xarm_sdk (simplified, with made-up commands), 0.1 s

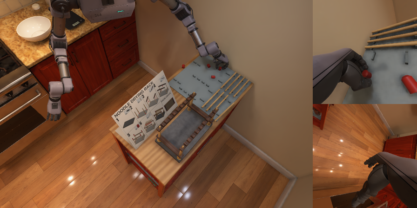R 299 -495 46, -40 -46 -79, 91 -8 -41, 96, tips 15 -12 123, 26 105 124, 5 106 125, -16 106 122, -40 102 103. L 250 729 30, 0 0 -100, -24 -97 0, 30, tips 15 -24 124, 22 -69 125, 5 -69 125, -11 -40 66, -27 -38 59. Base. Camera 1091 -29 1204, -49 14 -86, 28 96 0
right.set_servo_cartesian([299.4, -494.6, 45.5, -152.8, 27.0, 97.9])
right.set_gripper_position(850)
right.move_thumb(15.0, -12.1, 123.1)
right.move_index(25.9, 105.4, 124.4)
right.move_middle(5.0, 106.3, 125.3)
right.move_ring(-16.1, 106.2, 121.7)
right.move_little(-39.7, 102.0, 103.2)
left.set_servo_cartesian([249.7, 728.6, 30.4, -180.0, 0.3, -14.0])
left.set_gripper_position(262)
left.move_thumb(14.6, -24.2, 124.2)
left.move_index(22.4, -68.8, 125.2)
left.move_middle(5.0, -68.9, 125.3)
left.move_ring(-11.3, -40.3, 66.3)
left.move_little(-27.1, -37.6, 59.1)
base.move(0.0, 0.0, 0.0)

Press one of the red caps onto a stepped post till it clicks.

right.set_servo_cartesian([299.4, -494.6, 45.6, -152.8, 27.0, 97.9])
left.set_servo_cartesian([249.7, 728.9, 30.7, -179.9, 0.3, -14.0])
left.set_gripper_position(186)
left.move_thumb(14.6, -29.2, 124.2)
left.move_index(22.4, -64.7, 125.2)
left.move_middle(5.0, -63.9, 125.3)
left.move_ring(-11.4, -39.6, 65.6)
left.move_little(-27.3, -37.8, 59.3)
